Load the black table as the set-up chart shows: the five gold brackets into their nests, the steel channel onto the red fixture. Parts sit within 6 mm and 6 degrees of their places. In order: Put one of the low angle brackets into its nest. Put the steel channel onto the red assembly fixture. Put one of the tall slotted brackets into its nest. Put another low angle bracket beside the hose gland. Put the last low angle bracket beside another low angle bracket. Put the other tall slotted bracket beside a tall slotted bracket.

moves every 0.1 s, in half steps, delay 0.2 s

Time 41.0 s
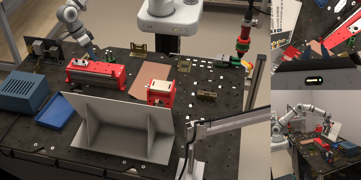C543 R440725546536593489461525589034e474642622

R387524565494460519500
R387530565494460519500
R389534564496460518500
R393538563496460518500
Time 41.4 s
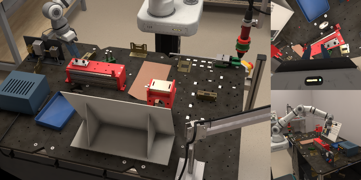C543 R416729560525596493435523572034e465646626

R392542561498460518500
R393546563498460518500
R393550563500460517500
R395552562502460516500
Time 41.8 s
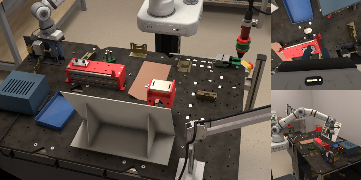C543 R391738575513599497413514546034e455653630

R398556559501464515500
R405558554500472513500
R413556549502480510500
R435544537502488506500
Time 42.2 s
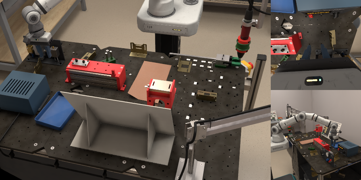C543 R369749587504600499402504521034e444664634

R456532525
R473518514
R484510510
R493504505
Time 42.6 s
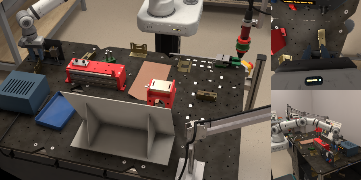C543 R357757594501600500401501514034e437678637

hold
hold
hold
R496518495500494500500
R491536493500488500500
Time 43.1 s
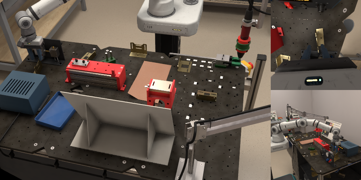C543 R355758595501600500401500514034e435681637

R492550495500490500500
R495550498
R500544500
R501536502500500500466
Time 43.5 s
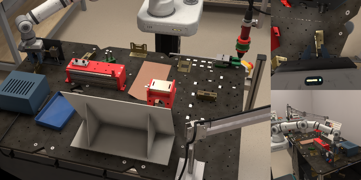C543 R354763594501600500400501509034e434687636

R501520502
R500506500
hold
hold
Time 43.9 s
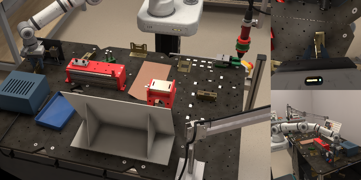C543 R354772594501600501400501508026e433691636

hold
R500496500
R500476500
R500454500
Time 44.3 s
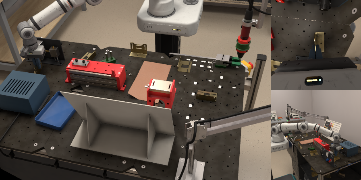C543 R354772594500600500400500508002e434691636

R501446502
R501456502
R500470500
R500482500
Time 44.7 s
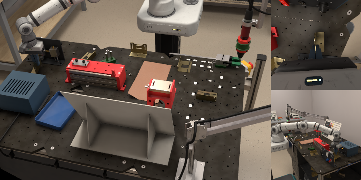C543 R354765594500600500400500508002e434687636

hold
hold
hold
R517490494
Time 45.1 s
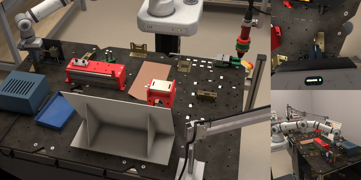C543 R354761594500600500400500508002e435685636

R540478487500502500500
R571460478498504501500
R594452472500508500500
R607444467500512500500
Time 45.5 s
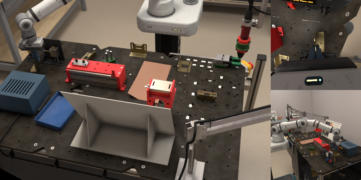C543 R357759593501600500400501509002e437679636

R613442465500516500500
R613442465500522500500
R613442465502526499500
R613442465502528499500
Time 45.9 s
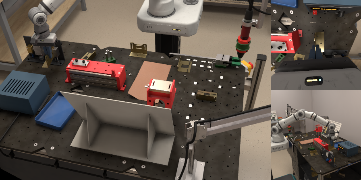C543 R378749586500600500401500517002e450655634

R612442463500528500500
R613442465499528498500
R613444465499530498500
R614452462501530497500
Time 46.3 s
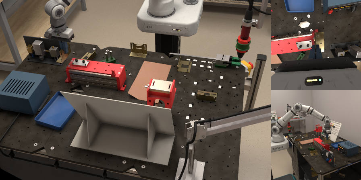C543 R399739580499600500406499533002e466639634

R618460461502530499500
R620472460500528500500
R622482462500528500500
R624492461499530498500
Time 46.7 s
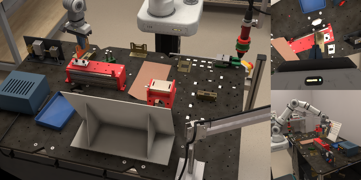C543 R426727572500600500416500554002e480628635

R624496461499530498500
R624498461499530498500
R624498461502528499500
R624500461502528499500
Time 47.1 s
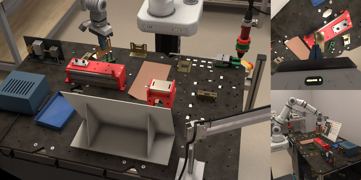C543 R451725564500600500429500571002e493623634

R624500461500528500500
R624498461499530498500
R624498461499530498500
R622500462500530500500
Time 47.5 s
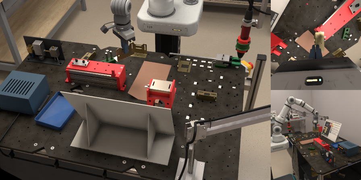C543 R477725556500600500445499584002e504622632

R624500461500528500500
R624502461500528500500
R622508462499528498500
R620520462499530498500
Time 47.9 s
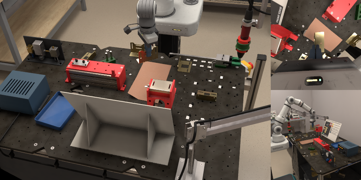C543 R503725548500600500464499593002e514622628

R619530463499530498500
R617542464500530500500
R614550462500528500500
R612554463498528501500
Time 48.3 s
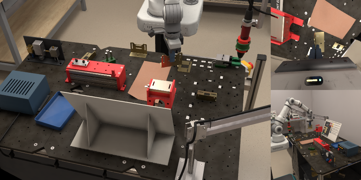C543 R528729540500600501485499599002e524627621

R613554465497528499500
R613554465499528498500
R613554465500528500500
R612554463500524500500
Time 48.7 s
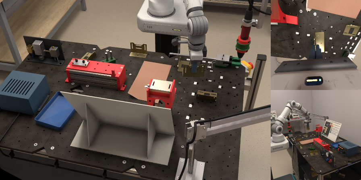C543 R552740533500600500505500600002e536636612

R611554466499520498500
R603552469499514498500
R593546470498508501500
R572536476498504501500
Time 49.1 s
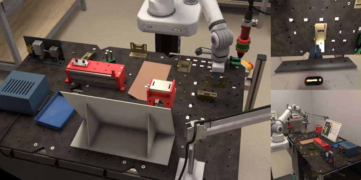C543 R575751526500600501523499597002e548651603

R550524484
R528514490
R517506494499500498500
R508502497
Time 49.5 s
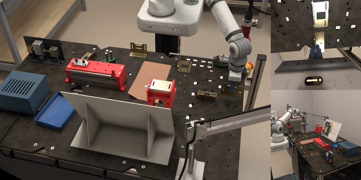C543 R591759521499600500527500596002e557664599

hold
hold
hold
R500522500
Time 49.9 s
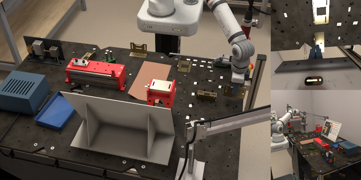C543 R594760520500600500527500596002e559666598

R500544500498498501500
R501552502
R500540500
R498528501
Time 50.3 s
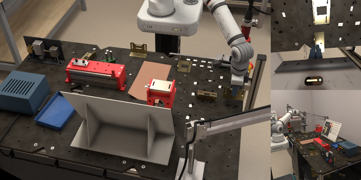C543 R593765520500600500527500596002e559668597

R499518496499500498524
R499508496
hold
hold
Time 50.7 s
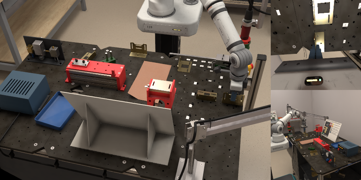C543 R593772520500600499526501597002e559672596

hold
hold
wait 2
R501472502
R499446503500500500509
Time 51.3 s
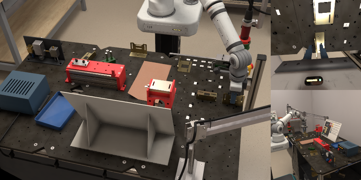C543 R593772519501600499526501597026e559672596

R484432510
R465438519500498500500
R433450537500494500500
R405460554500490500500
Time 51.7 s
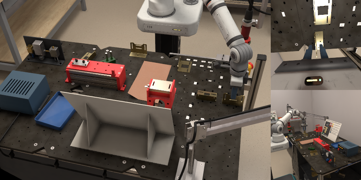C543 R592763520501600499526501597026e558666598

R389466564501484502500
R387468565501478502500
R388472567503472501500
R386474567502470499500
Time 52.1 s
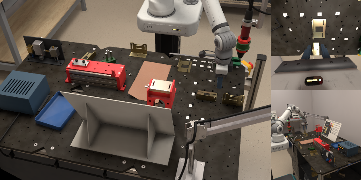C543 R578755528501600499521501598035e548648605

R384476566500470500500
R384478566501470502500
R384482566501470502500
R386484565503470501500
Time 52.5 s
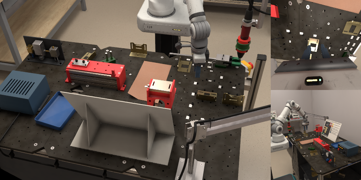C543 R551749544501600499499501600035e535633615

R384486566503470501500
R384486566501470502500
R384488566501470502500
R384490566500468500500
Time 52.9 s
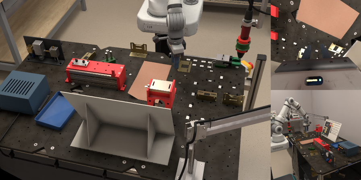C543 R530746556501600499480501598035e524624625

R384494566502468499500
R382498567501470502500
R384500566501470502500
R384502566501470502500
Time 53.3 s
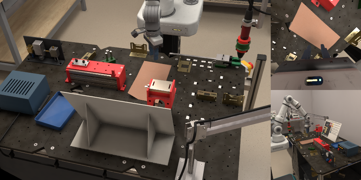C543 R503744571501600499457501590035e513619635

R383504564501470502500
R382508567501470502500
R382514567501470502500
R384520566503470501500
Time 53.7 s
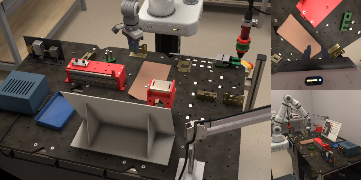C543 R479744585501600499438501579035e504617642

R385526563503470501500
R384532562501470502500
R387540563501470502500
R390548561501474502500
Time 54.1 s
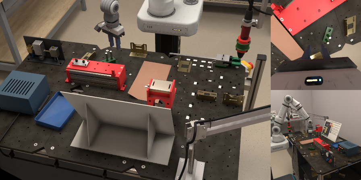C543 R456748599501600500423501564035e492618645

R399556556501480502500
R410558550501486502500
R431550538501492502500
R451538524
